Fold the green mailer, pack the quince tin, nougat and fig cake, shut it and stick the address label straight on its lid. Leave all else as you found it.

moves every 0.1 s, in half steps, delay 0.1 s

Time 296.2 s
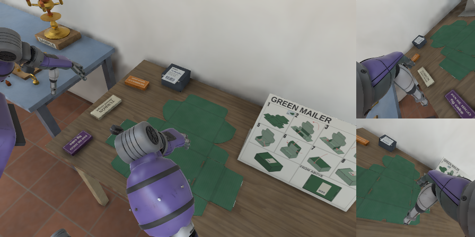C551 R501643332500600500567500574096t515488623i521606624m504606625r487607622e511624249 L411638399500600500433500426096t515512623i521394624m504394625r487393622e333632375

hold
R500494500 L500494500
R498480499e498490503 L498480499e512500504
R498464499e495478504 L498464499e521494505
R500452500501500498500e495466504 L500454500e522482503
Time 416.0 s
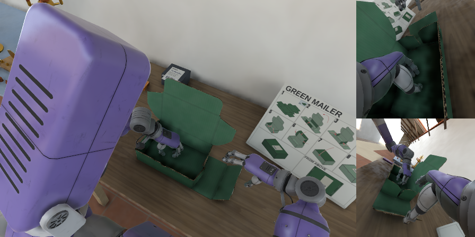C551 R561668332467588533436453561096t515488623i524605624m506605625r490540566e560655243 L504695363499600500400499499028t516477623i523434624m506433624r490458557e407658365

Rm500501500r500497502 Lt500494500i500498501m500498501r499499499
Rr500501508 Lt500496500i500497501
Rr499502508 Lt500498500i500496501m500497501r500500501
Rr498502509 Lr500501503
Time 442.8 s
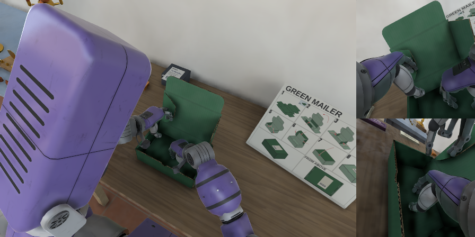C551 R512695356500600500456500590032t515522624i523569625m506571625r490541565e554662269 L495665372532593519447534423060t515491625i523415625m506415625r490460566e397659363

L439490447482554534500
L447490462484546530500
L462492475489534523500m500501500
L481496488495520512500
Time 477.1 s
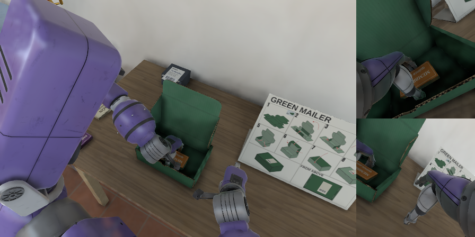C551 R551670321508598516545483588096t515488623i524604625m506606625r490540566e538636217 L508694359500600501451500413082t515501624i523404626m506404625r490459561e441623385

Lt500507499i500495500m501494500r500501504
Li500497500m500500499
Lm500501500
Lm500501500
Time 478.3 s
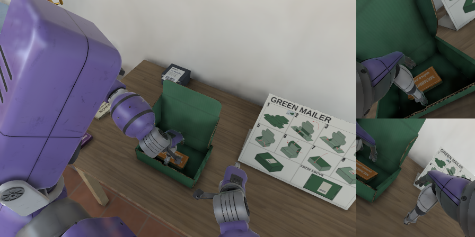C551 R551670321508598516545483588096t515488623i524604625m506606625r490540566e538636217 L508680359500600500451500413096t515511623i523396625m506396625r490460566e440613386

L473426483488516506500
L452438471479528509500
L428458456471542513500
L410470447467552515500
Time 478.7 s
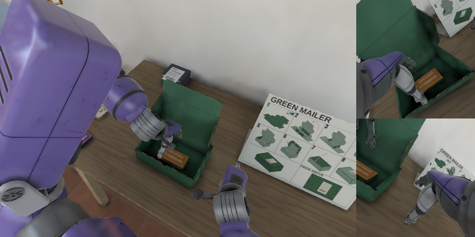C551 R551670321508598516545483588096t515488623i524604625m506606625r490540566e538636217 L500665354494599490438489423096t515511623i523396625m506396625r490460566e429607391

L405478454465556514500
L409486472469554512500e399508524
L417500512480550508500e390516517
L425510552491544499500e374524508
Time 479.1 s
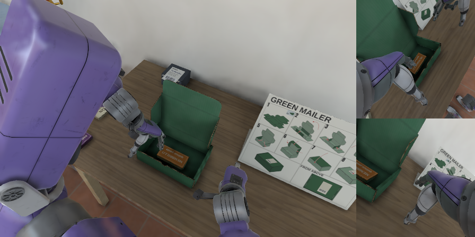C551 R550670321508598516545483588096t515488623i524604625m506606625r490540566e538636217 L479661346477594474415468458096t515511623i523396625m507396625r490460566e406609397

L430520583497540490500e360530496
L433528600501540488500e364528483
L435530608505540486500e375524472
L436528606506538485500e390518465
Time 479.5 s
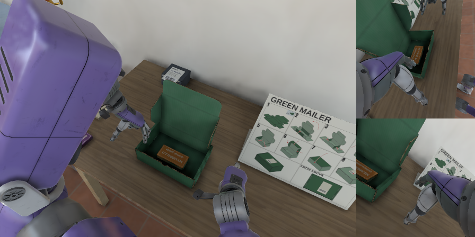C551 R550670321508598516545483588096t515488623i524604625m506606625r490540566e538636217 L464665365477595480404474487096t515511623i523396625m507396625r490460566e377615394

L434528605506536485500e411514463
L433528607506538485500e429508466
L433528607508538486500
L436528606507538487500
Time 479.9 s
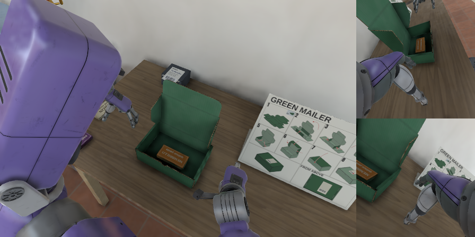C551 R550670321508598516545483588096t515488623i524604625m506606625r490540566e538636217 L450672389485598490402486513096t515511623i523396625m507396625r490460566e361617386

L436528606507538487500
L435526604506538485500
L436526602506536485500
L442524594507534487500
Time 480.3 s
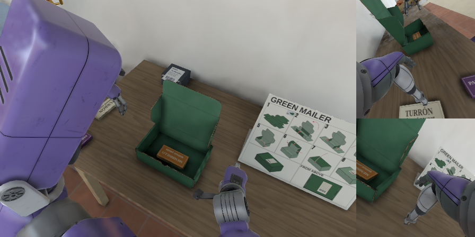C551 R551670321508598516545483588096t515488623i524604625m506606625r490540566e538636217 L436678413494600496408496540096t515511623i523396625m507396625r490460566e360619386

L459518567506526492500
L474512543504516495500
L488506521503508500500
hold
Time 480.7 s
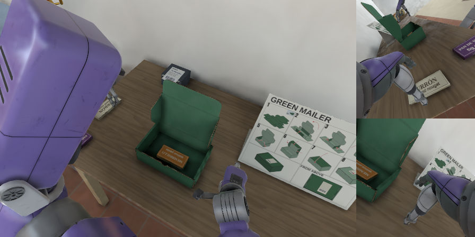C551 R551670321508598515545483588096t515488623i524604625m506606625r490540566e538636217 L428681426500600499416501554096t515511623i523396625m507396625r490460566e364621388

hold
hold
hold
hold
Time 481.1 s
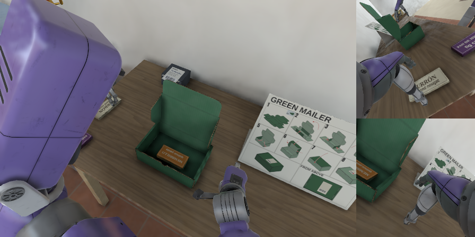C551 R551670321508598516545483588096t515488623i524604625m506606625r490540566e538636217 L428681426500600500416500555096t515511623i523396625m507396625r490460566e364621388

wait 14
L498518499t500493501i500507501m500504500
L497536498t500487501i500513501m500510500
L498550496500502500500t500486500i501513500m500512500e504508501
L498556496t500489500i501511500m500512500e509506504
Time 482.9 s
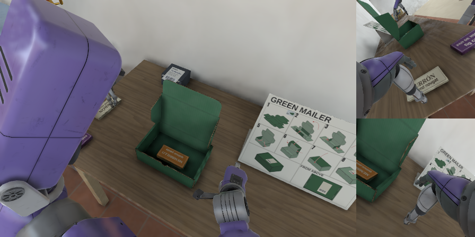C551 R551670321508598516545483588096t515488623i524604625m506606625r490540566e538636217 L428686426500600500416500555082t515501625i523406626m506402625r490460566e365623388

L500544497t500489500i500511500m500512500e508510503
L498528499t500487500i500512500m500512500
L500514500t500488500i500511500m500512500
Lt500495500i500512500m500512500
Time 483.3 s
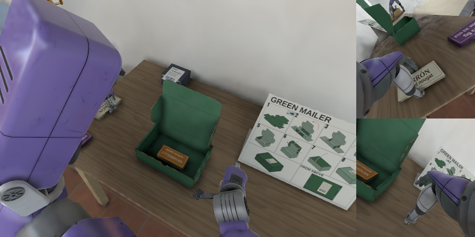C551 R551670321508598516545483588096t515488623i524604625m506606625r490540566e538636217 L428695426499600500417500555054t515488625i524420626m506417625r490460566e366624389

Lt500501500i500501500m500501500
L500500500t500486498i499506499m500504498r500500499
Lt502469494i498512498m499509497r500500497
Lt503459489i498518496m499515495
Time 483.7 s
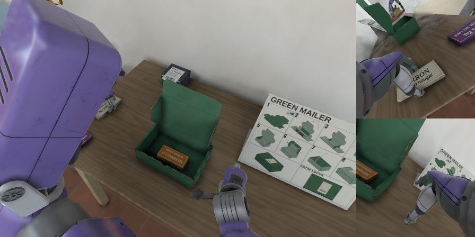C551 R551670321508598515545483588096t515488623i524604625m506606625r490540566e538636217 L428695426499600500417500555051t515488624i524422626m507422625r490460565e366624389

Lt503462490i498519496r500500497
Lt504461489i498522495m500519495r500500497
Lt504461488
Lr500500497
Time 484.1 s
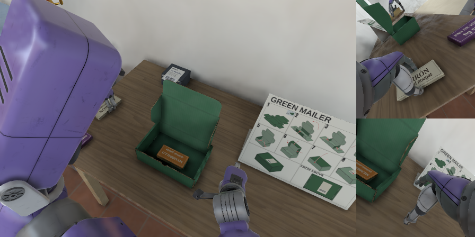C551 R551670321508598516545483588096t515488623i524604625m506606625r490540566e538636217 L428695426500600500417500555049t515486624i523422626m506422625r490460561e366624389

Lr500499497
hold
L500498500
L500488500r500499498
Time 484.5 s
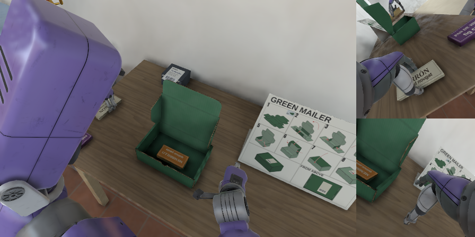C551 R551670321508598516545483588096t515488623i524604625m506606625r490540566e538636217 L428695426500600500417500555048t515485624i523422626m507422625r490459558e366624389

L500472500
L500446500
L501422496500498500500
L510414480500490503500
